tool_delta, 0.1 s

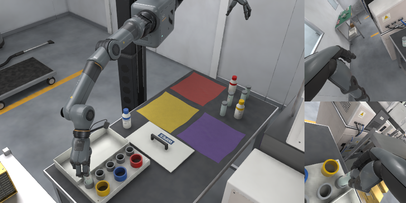R -259 906 701, -2 100 -2, -10 -2 -99, 21, tips 16 27 123, 25 65 125, 6 64 124, -14 43 56. L 514 680 1672, -1 100 0, -91 -1 41, 96, tips 17 13 122, 29 -106 123, 6 -107 125, -18 -107 121. Base. Camera 1039, 0 63 78, 100 0 0

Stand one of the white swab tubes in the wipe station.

R500500506500500500485t502511497i499493498m500495498r500500500 L500500500
